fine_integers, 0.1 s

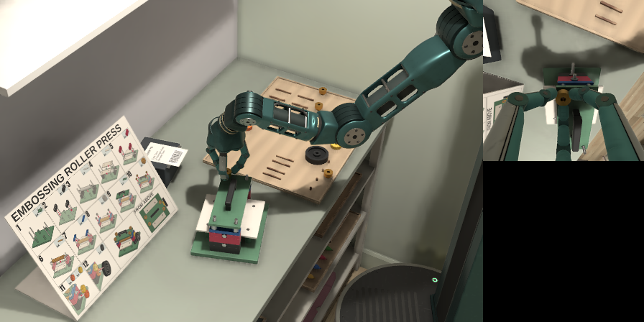R 614 95 137, -1 0 -100, -83 55 1, 22, tips 0 -21 152, 16 9 151, -16 9 151. Base. Camera 451 1415 1303, 7 -76 -65, -99 -10 1
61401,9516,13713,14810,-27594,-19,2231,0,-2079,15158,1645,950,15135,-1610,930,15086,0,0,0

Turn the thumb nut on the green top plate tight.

61406,9417,13704,17764,-25905,33,559,0,-966,14685,184,72,14348,-286,173,14418,2,0,-1
